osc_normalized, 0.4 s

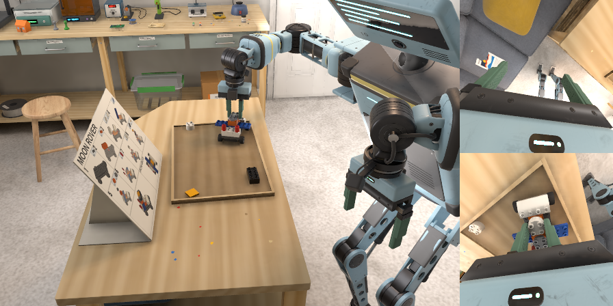R 350 -526 907, 1 0 -100, -75 66 0, 30. L 497 283 1080, 0 0 -100, 0 -100 0, 110. Camera 1013 703 1628, -39 -75 -54, -88 47 -2

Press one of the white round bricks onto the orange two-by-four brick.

[0.004, 0.007, -0.068, 0.000, 0.000, 0.000, 0.61, 0.000, 0.000, 0.000, 0.000, 0.000, 0.000, -1.00]
